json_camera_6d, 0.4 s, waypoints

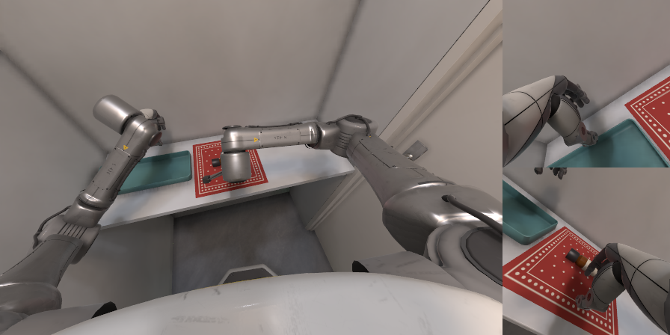R -86 16 666, -3 51 86, -24 -84 49, 28, tips 13 19 134, 17 80 135, 7 47 80, -11 44 71. L -353 -129 654, -3 49 87, 24 85 -47, 61, tips 12 -12 134, 25 -89 136, 7 -90 135, -11 -90 131. Camera 599, 0 -60 -80
{"right": {"position": [-0.086, 0.016, 0.666], "rotation": [-0.970, 0.194, -0.144, -0.241, -0.837, 0.491], "gripper": 0.028, "thumb": [0.013, 0.019, 0.134], "index": [0.017, 0.080, 0.135], "middle": [0.007, 0.047, 0.080], "ring": [-0.011, 0.044, 0.071]}, "left": {"position": [-0.353, -0.129, 0.654], "rotation": [0.971, -0.192, 0.144, 0.238, 0.852, -0.466], "gripper": 0.061, "thumb": [0.012, -0.012, 0.134], "index": [0.025, -0.089, 0.136], "middle": [0.007, -0.090, 0.135], "ring": [-0.011, -0.090, 0.131]}}

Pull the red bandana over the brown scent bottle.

{"right": {"position": [-0.084, 0.051, 0.688], "rotation": [-0.970, 0.196, -0.144, -0.242, -0.834, 0.497], "gripper": 0.027, "thumb": [0.014, 0.021, 0.134], "index": [0.016, 0.081, 0.135], "middle": [0.007, 0.047, 0.081], "ring": [-0.011, 0.043, 0.071]}, "left": {"position": [-0.353, -0.129, 0.655], "rotation": [0.971, -0.192, 0.145, 0.238, 0.852, -0.466], "gripper": 0.061, "thumb": [0.012, -0.012, 0.134], "index": [0.025, -0.090, 0.136], "middle": [0.006, -0.089, 0.135], "ring": [-0.011, -0.090, 0.131]}}
